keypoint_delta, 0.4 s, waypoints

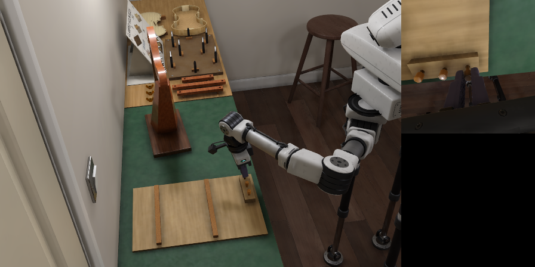R 78 1107 1180, 17 98 4, -23 0 97, 11. Camera 1166, -4 62 79, 100 7 0

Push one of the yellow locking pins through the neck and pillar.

R500454500497500511503500489
